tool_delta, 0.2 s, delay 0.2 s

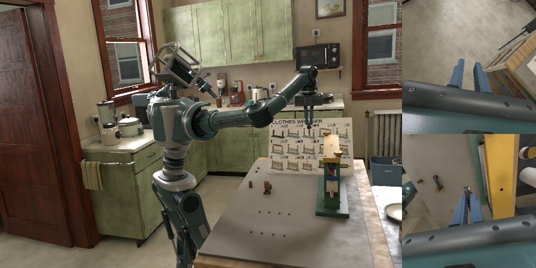R 438 316 1365, 0 100 1, 93 0 -37, 7. L 69 269 2215, 62 76 19, 30 0 -96, 20. Base. Camera 655, -2 23 97, 100 10 0

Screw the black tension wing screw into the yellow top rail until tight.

R468582508500500500498 L500500500 B500500500
